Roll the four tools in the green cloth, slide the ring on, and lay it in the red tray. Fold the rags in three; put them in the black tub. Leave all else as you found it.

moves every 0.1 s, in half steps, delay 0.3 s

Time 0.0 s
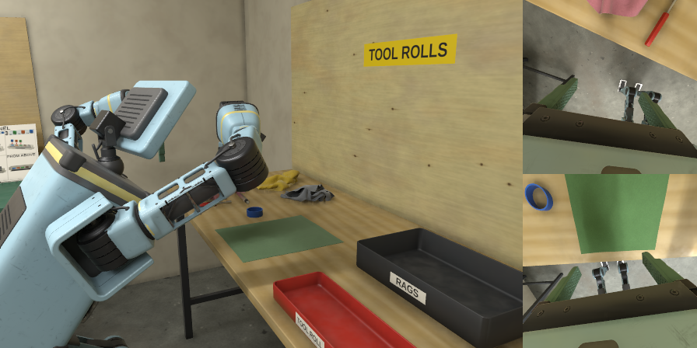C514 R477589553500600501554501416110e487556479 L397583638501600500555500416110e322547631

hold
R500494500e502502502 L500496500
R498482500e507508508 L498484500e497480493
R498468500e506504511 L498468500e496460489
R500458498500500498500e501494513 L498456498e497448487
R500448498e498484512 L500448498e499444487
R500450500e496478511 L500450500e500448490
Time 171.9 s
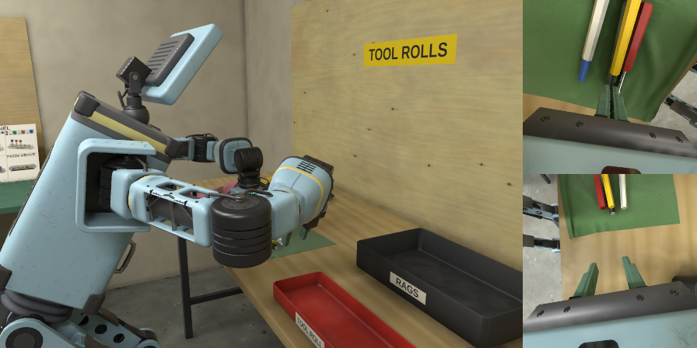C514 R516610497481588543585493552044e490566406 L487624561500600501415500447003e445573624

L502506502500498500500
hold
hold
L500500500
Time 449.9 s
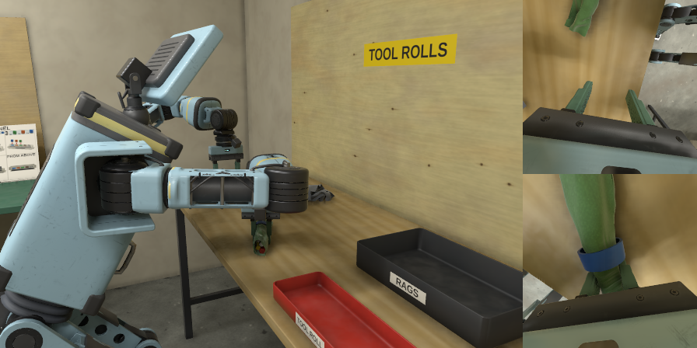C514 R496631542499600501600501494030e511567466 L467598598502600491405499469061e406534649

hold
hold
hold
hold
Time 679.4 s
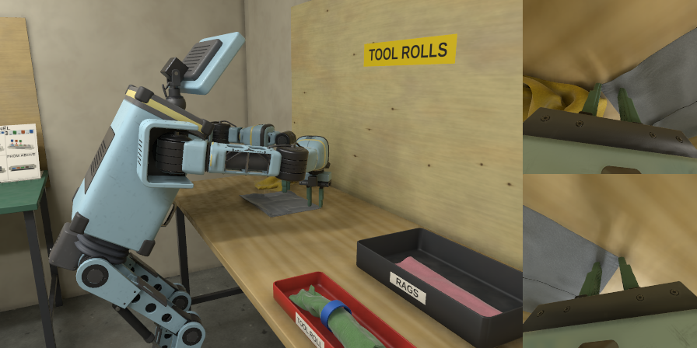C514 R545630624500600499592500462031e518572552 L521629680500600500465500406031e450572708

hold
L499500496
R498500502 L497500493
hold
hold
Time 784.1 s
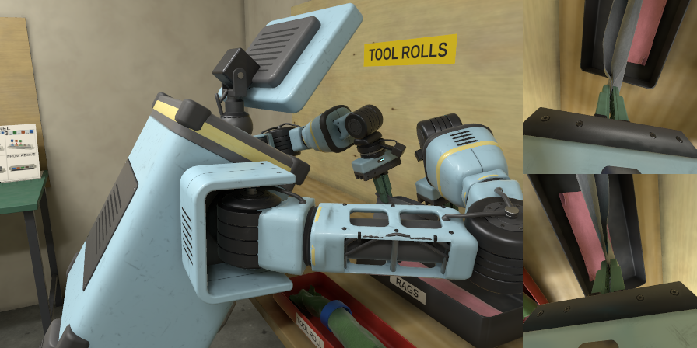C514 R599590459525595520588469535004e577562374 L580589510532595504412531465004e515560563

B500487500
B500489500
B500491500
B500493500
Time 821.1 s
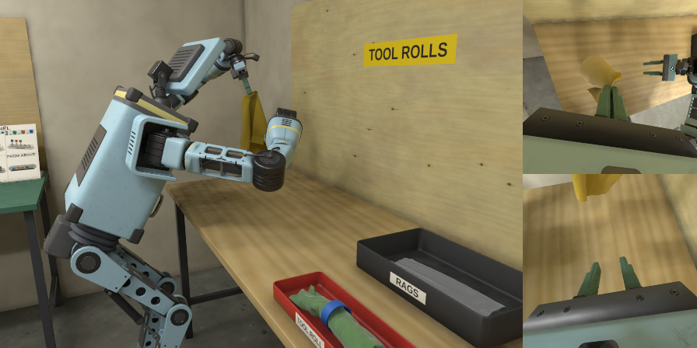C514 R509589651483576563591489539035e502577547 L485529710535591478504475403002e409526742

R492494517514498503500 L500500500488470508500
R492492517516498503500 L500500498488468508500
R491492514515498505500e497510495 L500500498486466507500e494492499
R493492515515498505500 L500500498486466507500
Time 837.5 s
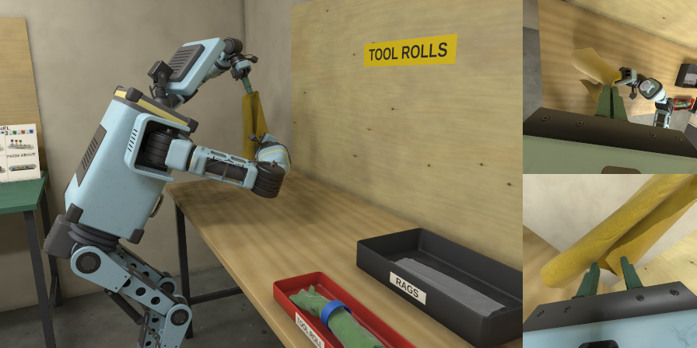C514 R492581699472497596545411510038e501589569 L485528709534591478530468410002e408525741

hold
hold
hold
R498500508
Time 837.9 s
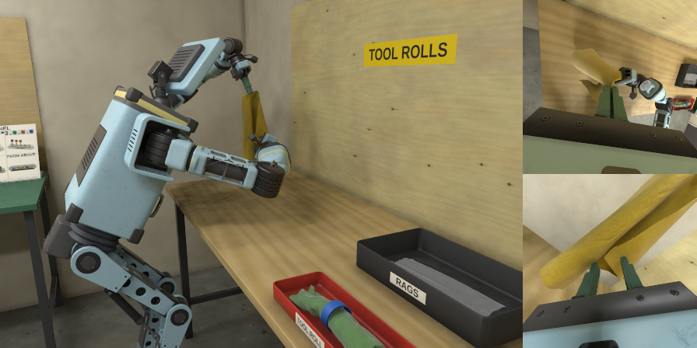C514 R492581699472497596545411510038e501589569 L485528709534591478530467410002e408525741

R494498517
R490498527e496506528
R492498531e493510531
R490498527e494508529
R494498521
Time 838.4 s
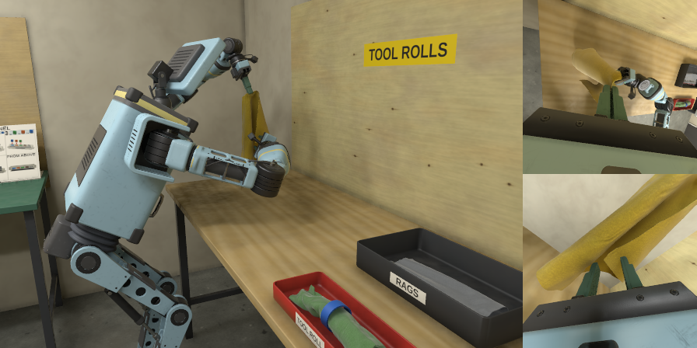C514 R491581702472497596545411510038e501589573 L485528709534591478530468410002e408525741

hold
R499500504
hold
hold
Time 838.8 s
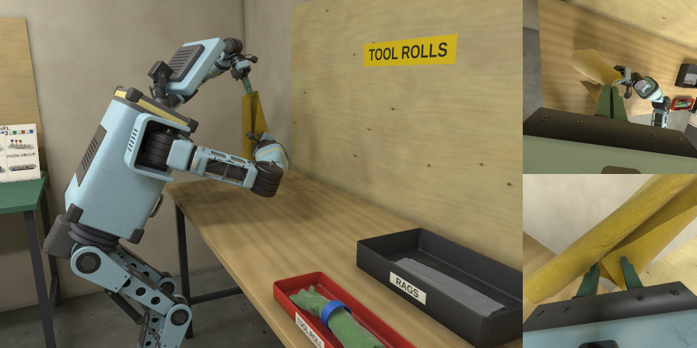C514 R490580707472497596545411510038e500590577 L485528709534591478530468410002e408525741

hold
hold
hold
hold
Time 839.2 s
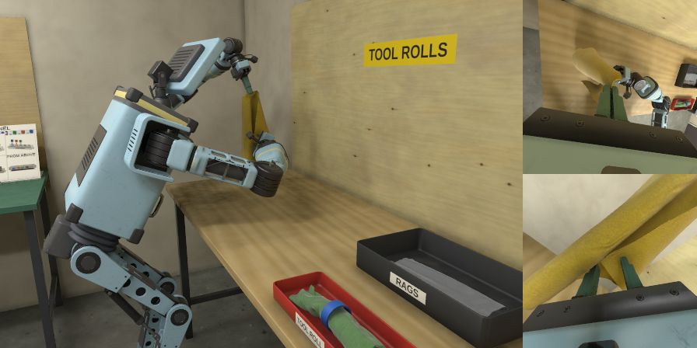C514 R490580707472497596545411510038e500590577 L485528709534591478530467410002e408525741

hold
hold
hold
hold
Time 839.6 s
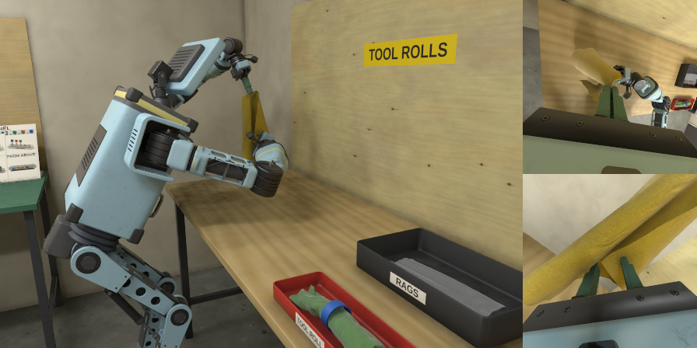C514 R490580707472497596545411510038e500590577 L485528709534591478530467410002e408525741

hold
hold
hold
hold
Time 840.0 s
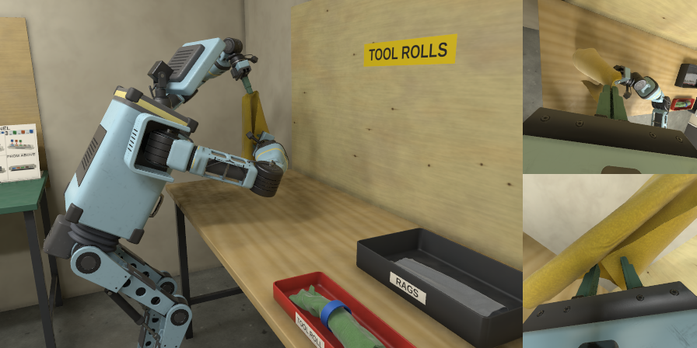C514 R490580707472497596545411510038e500590577 L485528709534591478530467410002e408525741

hold
hold
hold
hold
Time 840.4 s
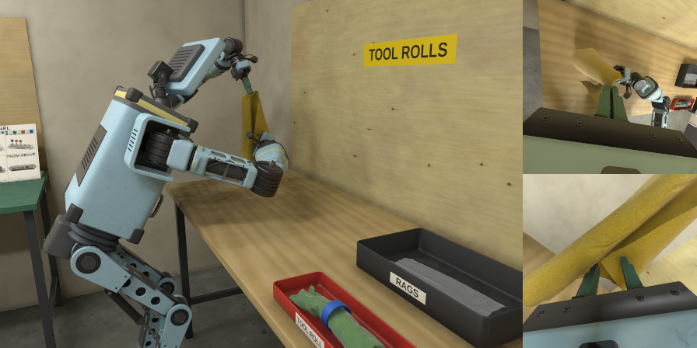C514 R490580707472497596545411510038e500590577 L485528709534591478530467410002e408525741

hold
hold
R500498500500500500490
R500496500500500500490
R500494502500500500490
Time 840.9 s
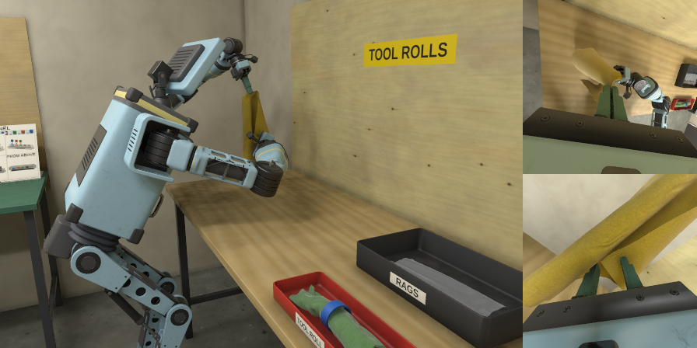C514 R490580707472497596545411510038e500590577 L485528709534591478530467410002e408525741

R500494502500500500490
R498494502500500500490
R498494502500500500491
R500494502
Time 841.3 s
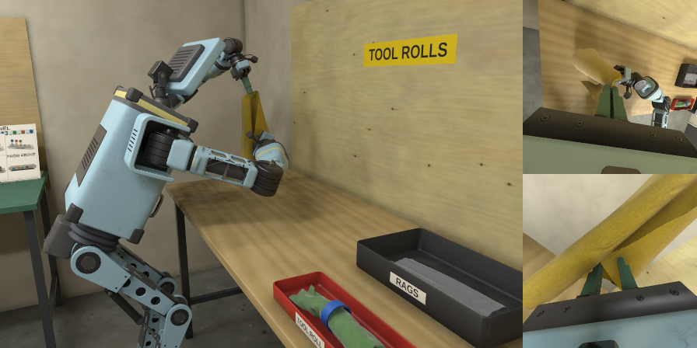C514 R490580707472497596545411510020e500589578 L485528709534591478530467410002e408525741

R500494502
hold
hold
R500500500500500500492
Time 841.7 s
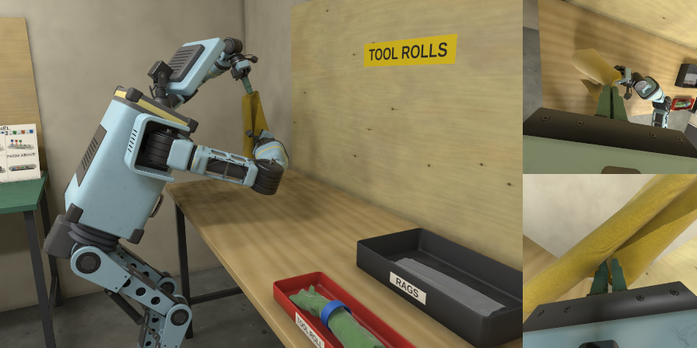C514 R490578708472497596545411510008e500588578 L485528709534591478530467410002e408525741

hold
R500498500
hold
hold
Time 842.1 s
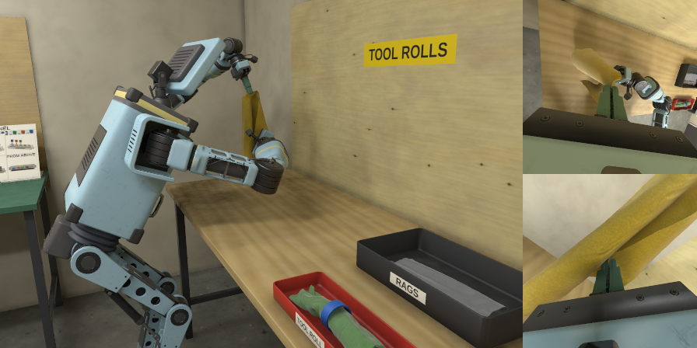C514 R490578708472497596545411510002e500588578 L485528709534591478530467410002e408525741

hold
hold
hold
hold
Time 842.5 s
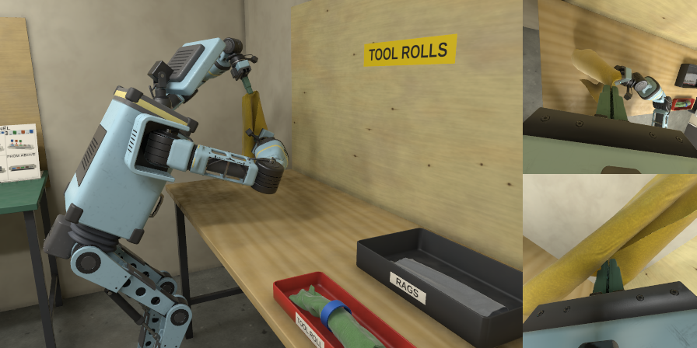C514 R489578708472497596545411510002e500588578 L485528709534591478530467410002e408525741

hold
hold
R503498496495498503500 L500500500502508498500
R504494491489498504500 L502500500503516495500
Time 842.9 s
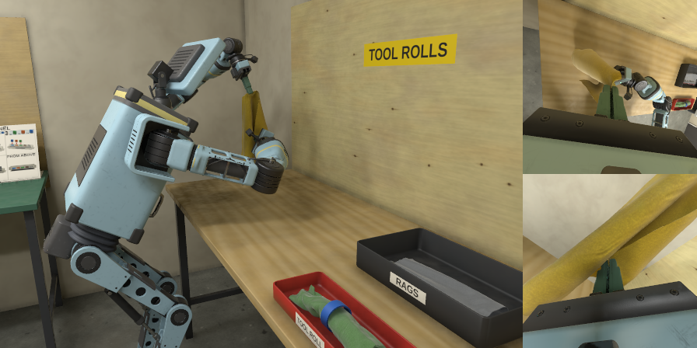C514 R489578708472497596545411510002e500588578 L485528709534591478530467410002e408525741

R510486484485500505500 L504502501506520493500
R510480480482500508500e517440479 L504504501506524491500
R514476474480500510500e515434477 L504504499508528491500
R515474468480500510500e514426474 L506504499508528491500
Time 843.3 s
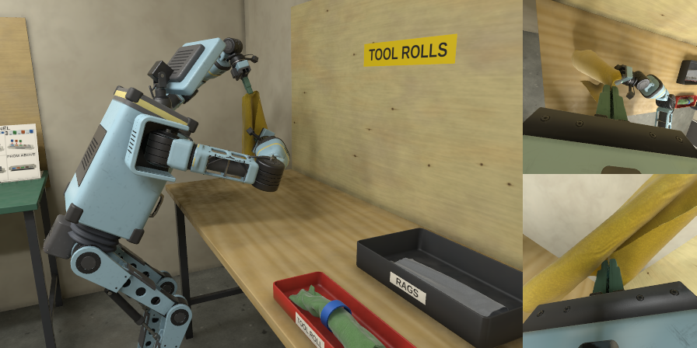C514 R490577706472501596547413515002e503581576 L485528709535591477523468408002e409526742

R518472465480500510500e510426471 L506506499508528489500
R519470465479500512500e505438475 L506506499506530489500
R519472467479502512500e501450474 L506506501506530489500
R519474467479502512500 L508506500506528489500
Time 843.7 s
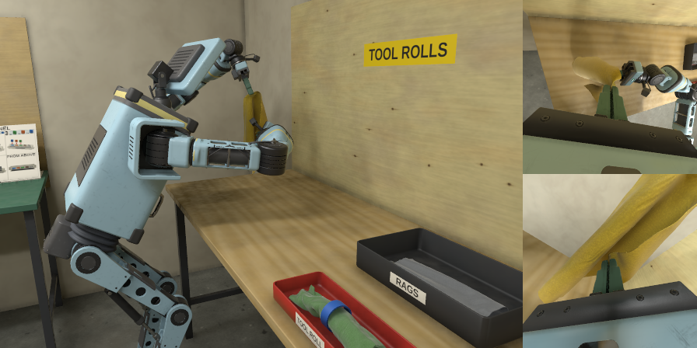C514 R493572700472513595553420527002e505566570 L486529709536590476502473404002e409528742

R519476467481504514500 L508508500508526489500
R521476468480504516500 L510508500508526489500
R521474468482506517500 L510510502509528488500
R523474466482508519500 L510512502509528488500
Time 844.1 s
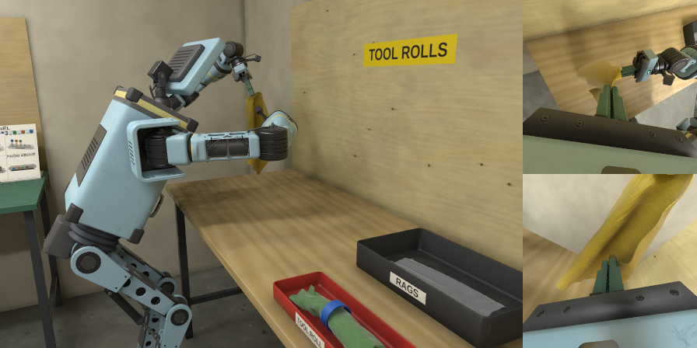C514 R498565692472526592562431538002e505556564 L488531709538588472476480405002e410530743

R524474464481508521500 L512512502509528488500
R524474464482508519500 L512512502509528488500
R524476464482510519500 L514512503509528486500
R524476464482512519500 L514512503509526486500
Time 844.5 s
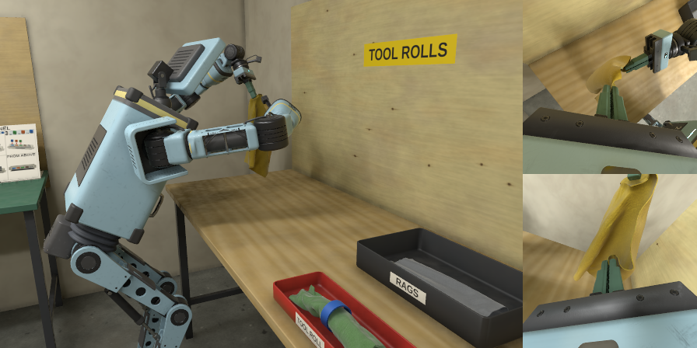C514 R503560685473533590572445542002e504548559 L490533709540587470458488410002e411533744

R523478466484512517500 L512512502509526488500
R523478466485512513500 L512512500509524488500e497506504
R523480466487510514500 L514514501509524488500e497508504
R525478466487512512500e493488482 L512512502509526486500
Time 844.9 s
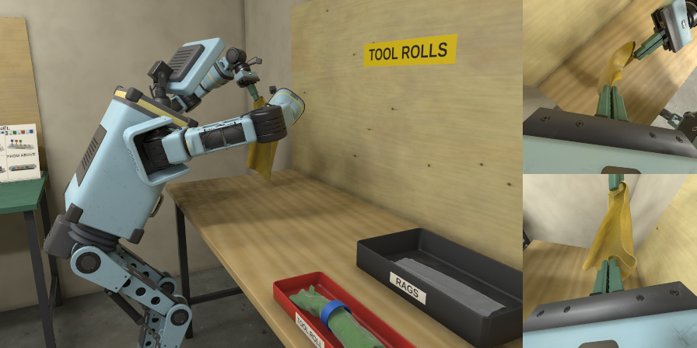C514 R508554676475542587583463542002e502541554 L493536710542584467438500422002e412537745

R528478465487512512500e497494487 L514514503509526486500
R530480465487512512500 L516512501509526486500
R530480465487514512500 L516514501509526486500
R527482467490514510500 L514514501509524486500
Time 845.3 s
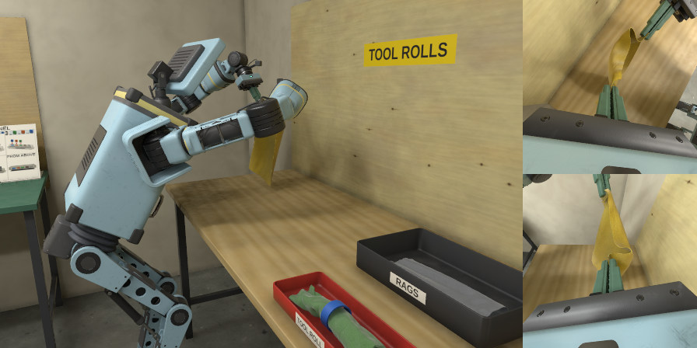C514 R513550670478548585589473538002e501538551 L496538710544583465426511433002e412539746

R525484470490512510500 L512512502509522486500
R521488476492512511500 L512508502509522488500
R516488483494510507500 L510506502506518489500
R511492488495508505500 L506506499506514491500
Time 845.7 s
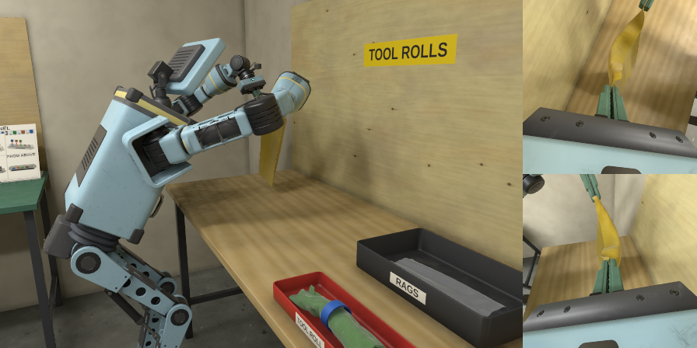C514 R519546662482553583594484530002e499535548 L499541710546580462417524449002e413543746

R505496495 L502502500503510495500
L500500500
R500502500
hold
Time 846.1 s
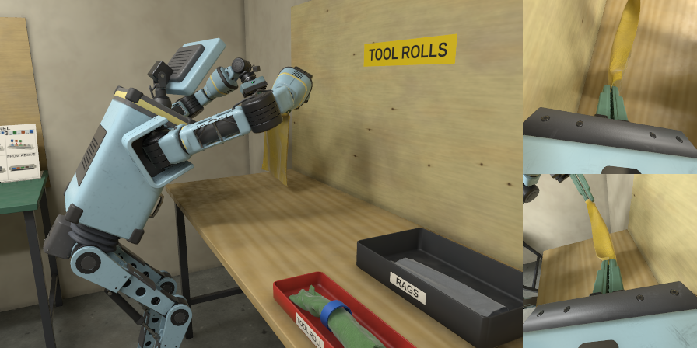C514 R522544659485556582596490525002e498533547 L501543711547579460414532461002e413544746

hold
hold
hold
hold
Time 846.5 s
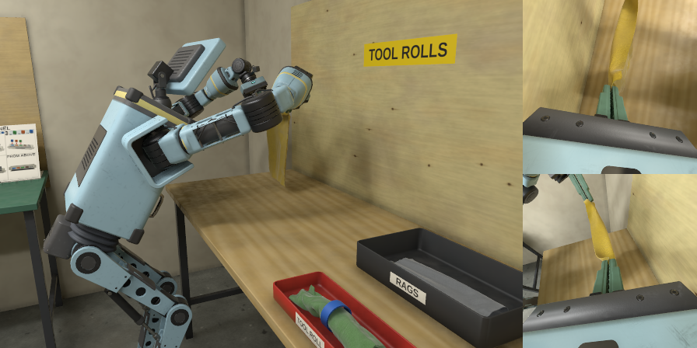C514 R522544659485556582596490525002e498534547 L501543711547578460413532462002e413544746

hold
hold
hold
hold
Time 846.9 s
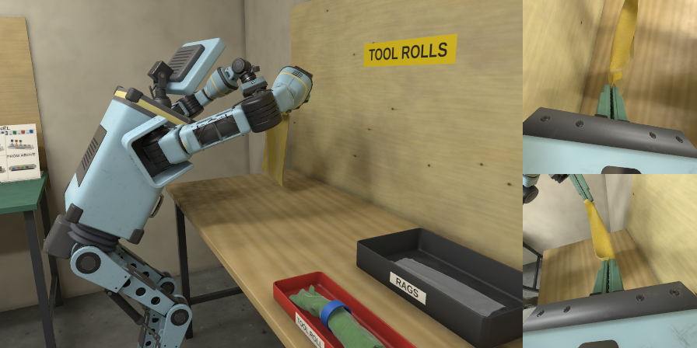C514 R522544659485556582596490525002e498534547 L501543711547578460413532462002e413544746

hold
hold
hold
R512500502499504504500 L509502504500500498500
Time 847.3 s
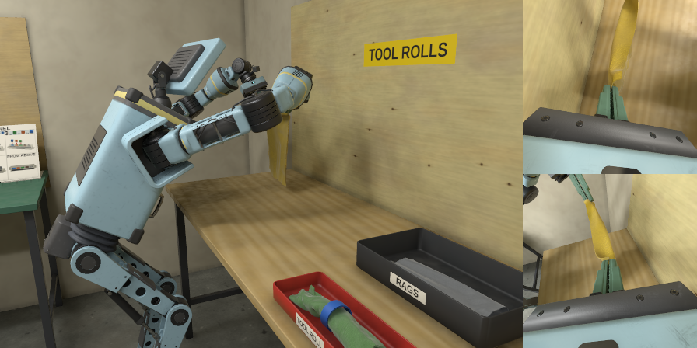C514 R522544659485556582596490525002e498534547 L501543711547578460413532462002e413544746

R524500503498508508500 L521508508499500496500
R538502506500512510500 L534514513499502494500
R549502510500512510500 L543518517499502494500
R552502513498512510500 L547520518499500494500
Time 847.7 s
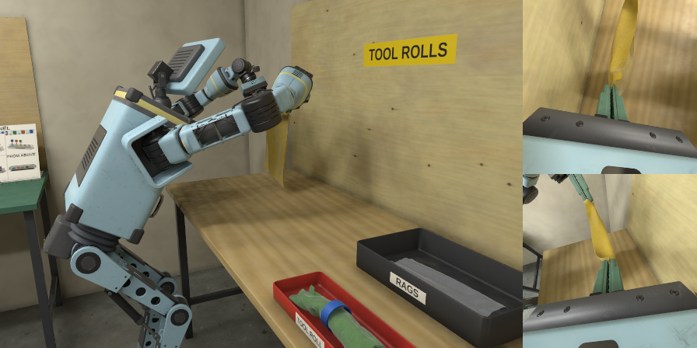C514 R525544659486556582597493522002e499534548 L503543712548578459414533462002e414545746

R550504514498512508500 L547520520501500494500
R544508515499512504500 L543520519504500493500
R538516514498510502500 L541522517504500493500
R532524513498510500500e503502517 L534522515503498495500
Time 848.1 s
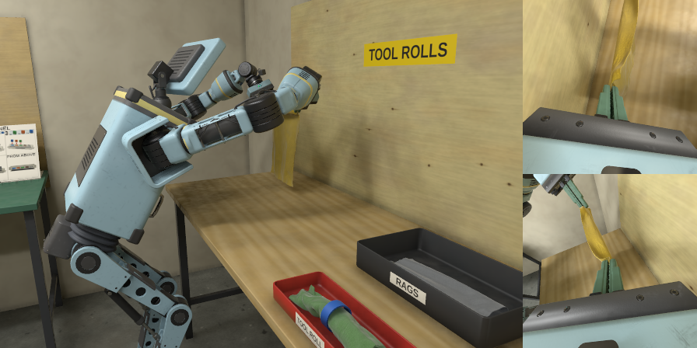C514 R534544661488556582599499515002e500535554 L511547715551576458415536462002e419547742

R524528511496508497500e501500513 L524524511505498495500
R508528502497500493500e502504500 L507526506505498497500e494506509
R489530494496494491500 L491530496504500503500
R478532489497490487500 L477530491503498507500
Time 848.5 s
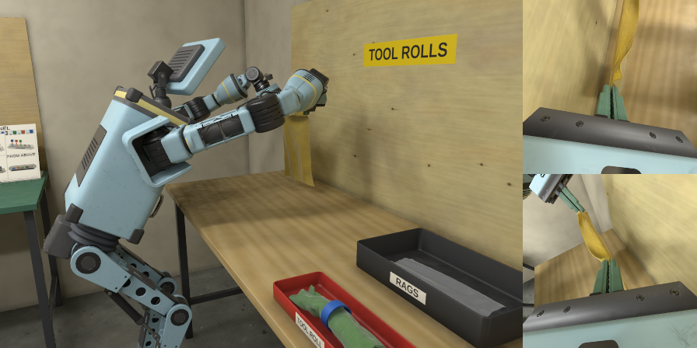C514 R542548664494557582600500507002e501536559 L520551718554574460417541463002e423549740

R468536485497486485500 L470534488502498509500
R461536482497484487500 L462534484502498509500
R453536478496482489500 L455534480500498510500
R442536474498482491500e494508458 L444534476500498512500
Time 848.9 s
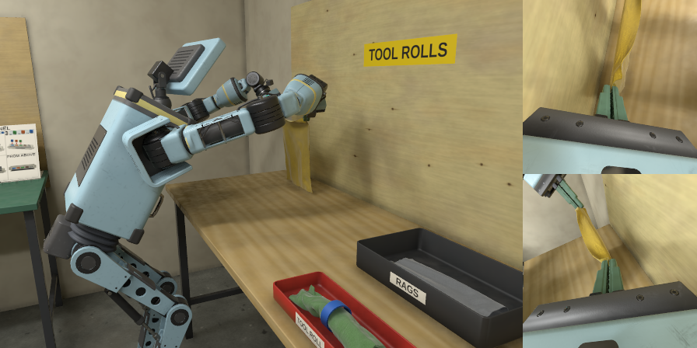C514 R538556663494559580599491514002e501538554 L516559717552577463416540463002e419552744

R435536470498484491500 L436536472501498515500
R433536470498484489500 L432536472501498516500
R433538470496482489500 L432538472501500516500
R435540470496482491500e490510461 L436540472501500516500e472508517
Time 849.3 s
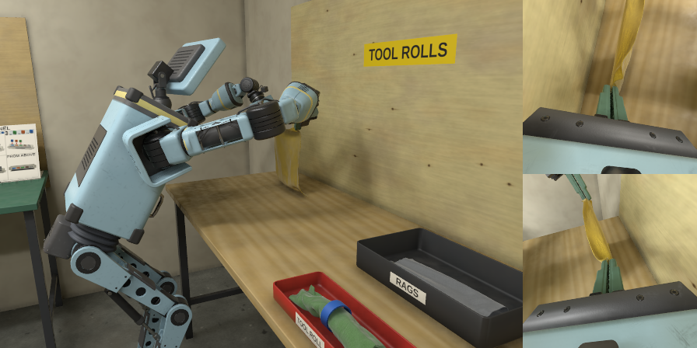C514 R528563658489561578596485525002e500540545 L507566713547581465414534462002e412555749

R437542471498482491500e489510463 L436542472501498516500e470506516
R437544471498482489500e489512463 L436540472501498515500e472508515
R437544471498484489500e490514467 L438542473501500515500e475512513
R440544473498484491500e490516469 L440544473501500516500e478510510
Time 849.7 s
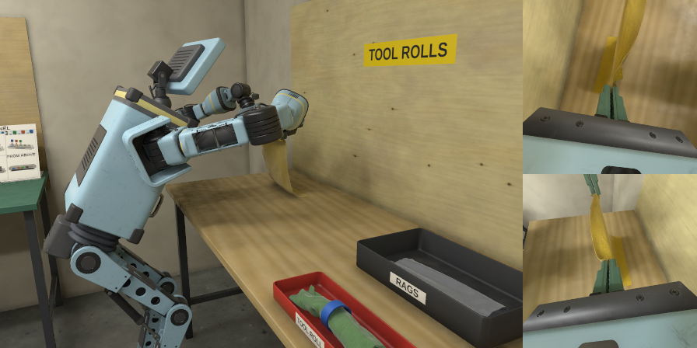C514 R514572652484564575591479537002e498543536 L493574707538586466411524461002e405558753

R444544474500484492500e491516474 L444542476503500517500
R446544475499484494500e492516478 L446542476503500515500
R448540475499484494500e492512480 L450540477503500513500
R452540478497484493500e495514485 L453540480503500513500
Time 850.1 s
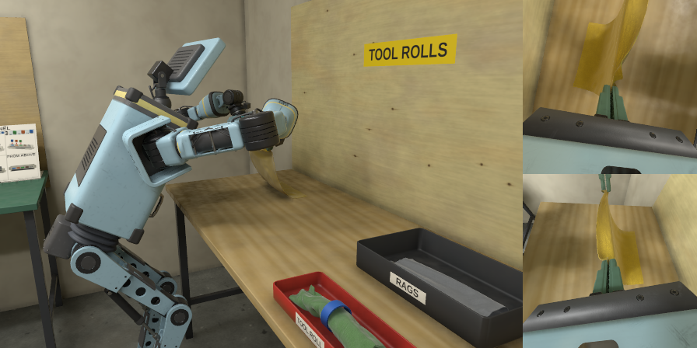C514 R500581646480566573583473548002e496546530 L480584701529590467410515460002e400560756

R453540478497486495500e496516489 L453540480501500515500
R455540480499488496500e495510487 L455538480501500515500
R455542478499490496500e494512489 L455540480503500515500
R453540478496492497500e495510487 L455540480503500515500
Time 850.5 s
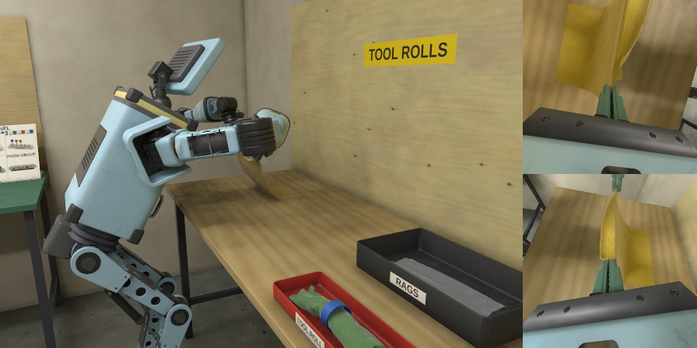C514 R489590641475568569576469557002e494549526 L469592696520593469409507460002e397562757

R452542478496492499500 L453542480503500515500
R455538480496494497500 L459536483501500515500
R466528485496496497500 L468526485501500513500
R482516490 L481516492
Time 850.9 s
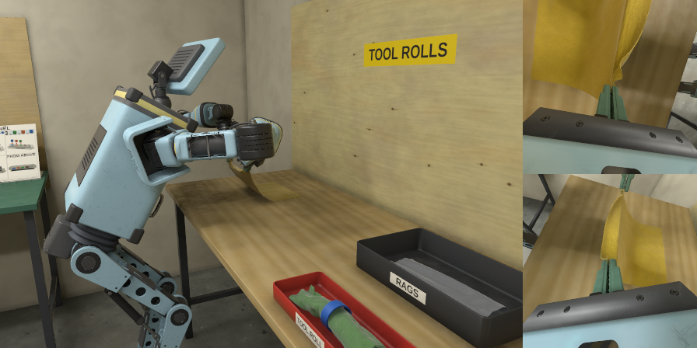C514 R479599637472569567571469563002e493552523 L459601692510595471408498460002e396566757

hold
hold
R500500500
hold
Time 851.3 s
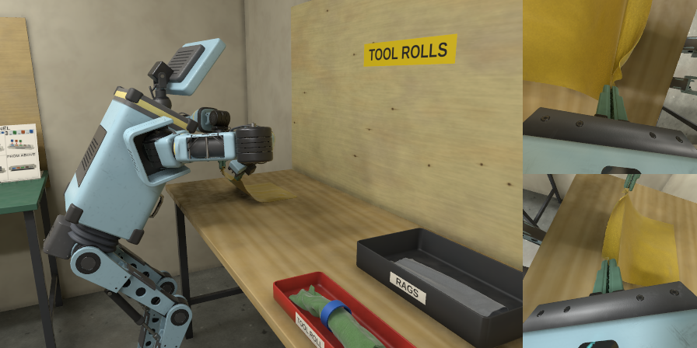C514 R473604634471571565569469565002e493553522 L453606689504596472409492460002e396567757

hold
R504502501497506505500 L502502500502496502500
R506504501492512511500 L504506501502494502500
R509508504489516514500 L505512503503490505500
R511512506489518516500 L507518506505488505500
R515514507488522518500 L509520506505488505500
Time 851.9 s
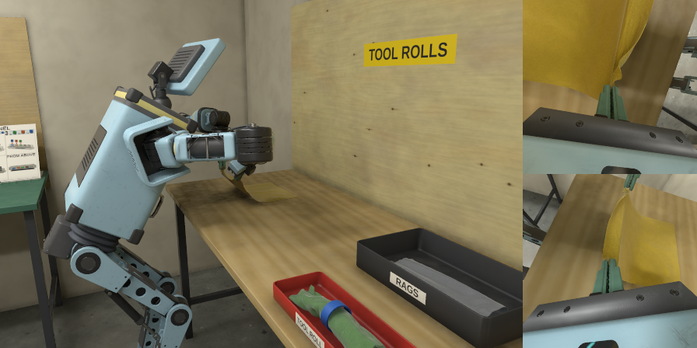C514 R473605634471571564572472563002e493553523 L454607689504596472410491458002e397567757

R517514508488524518500e507492516 L509520504505486505500
R516512510488524518500e507486516 L511518504505486505500
R518512510488524518500 L511516506505486503500
R519510508488524520500 L511512506504486503500
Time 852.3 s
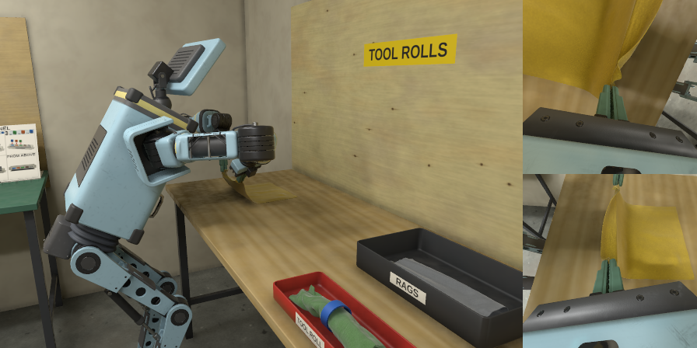C514 R476607636472573563583486553002e495552526 L455610690502597475414489450002e399568756

R519506508486524518500 L513504505504488503500
R517506508486524518500 L513506505505488503500
R518504510488526520500 L515506507506486501500
R519504508488526520500 L515504507506488501500
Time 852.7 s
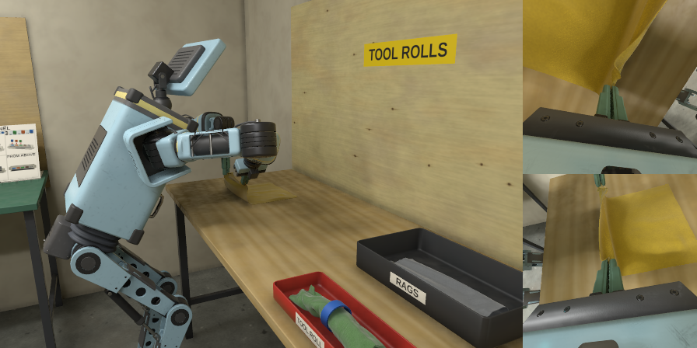C514 R480610638473574561592503538002e496550529 L458613691502598479420489441002e401569755

R521506508486526520500 L515504507504488503500
R519506508486528520500 L515504507504488503500e509490496
R520506510486528518500 L513504507505486503500
R520506510486526518500 L513504507506486501500
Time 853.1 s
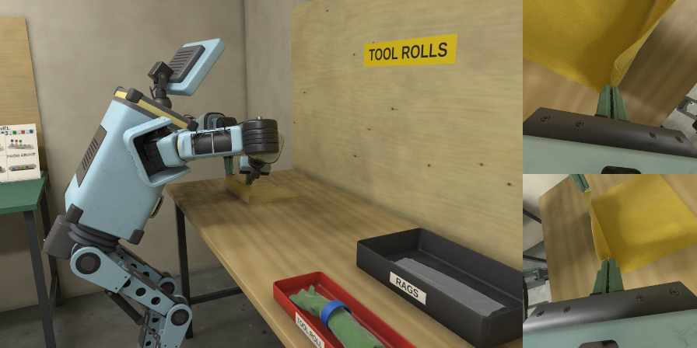C514 R484611639473576559596519519002e498549533 L461614692503598483426490434002e404569754

R519508508486526518500 L513508507506488501500
R519508508488528518500e504486521 L515508507504488503500
R520512510489528516500e504484519 L513508505504486503500
R520514510487528516500 L513510505504486501500
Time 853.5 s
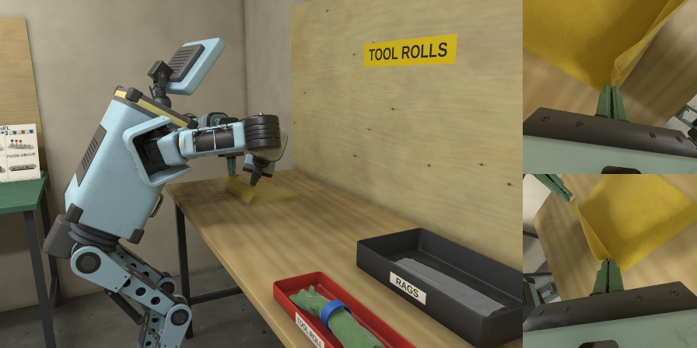C514 R488612642474579556594533496002e499547537 L464615694503599486433492426002e406567753

R518516510486528518500 L513510505504488501500
R519514508488528518500 L513512505504488503500
R519516508489528516500 L511512504505486503500
R517518508489528516500 L511512504506486501500
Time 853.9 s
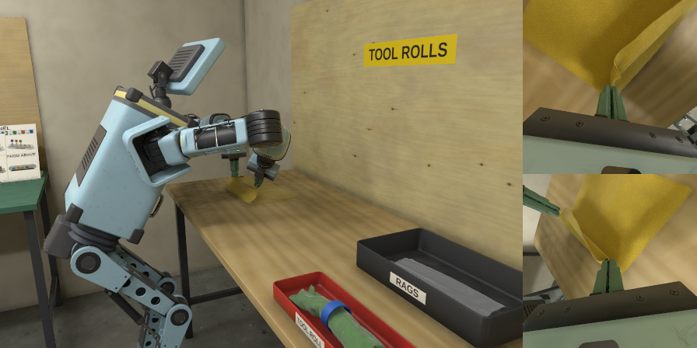C514 R492615644476581554586543473002e500545542 L467617695502599489441493420002e408568751

R516518510489530516500 L511512504504488501500
R516520510488530518500 L511516504504488503500
R516520510486532518500e504490529 L511516504506486501500
R515524507486532518500e503488533 L511516504508484502500
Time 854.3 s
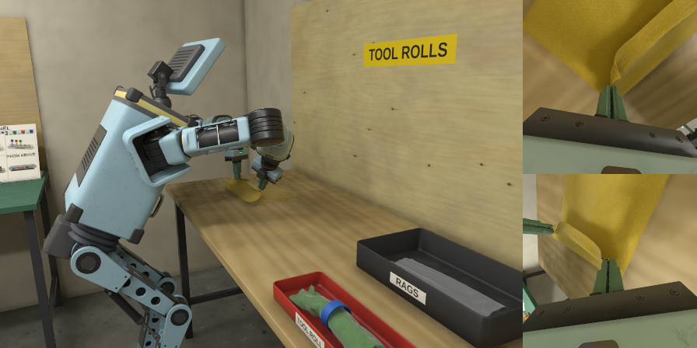C514 R496618645477582552572550452002e501545546 L470620696502600493449495414002e411569750

R514520509487532516500e502486529 L509516504508486502500
R511518504487528514500e503500523 L505514503506488501500
R507512504490522510500e504510511 L505508503504490501500
R504506501493514505500e503512505 L502504500502494500500
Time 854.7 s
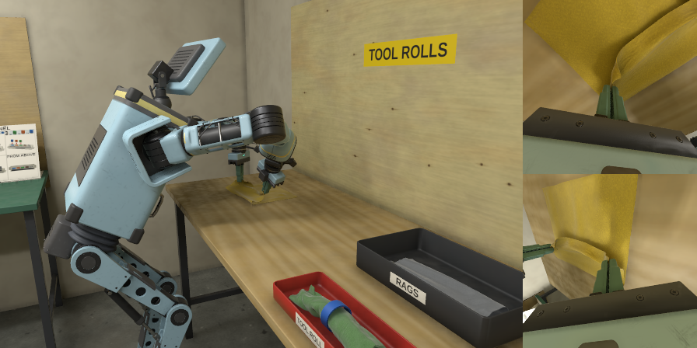C514 R500624648478585548548552430002e502543552 L472624697500600498459498409002e414570748

hold
hold
hold
R498506500 L502504502
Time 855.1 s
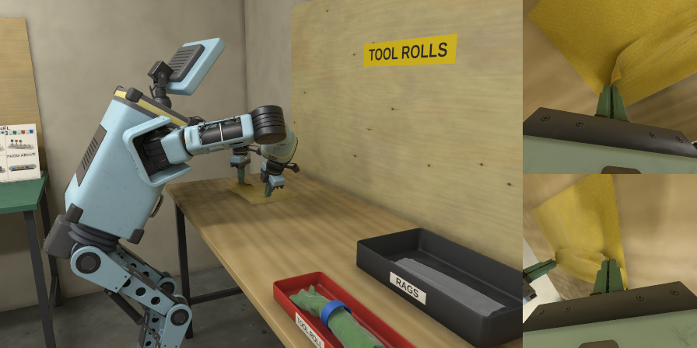C514 R501625648480587546538550422002e503544554 L473625697500600500464500407002e414570747

R498510500 L502506502
R498512498 L502508502
R498510498500500500510 L504508503500500500510
R498508498500500500507 L502506498500500500509
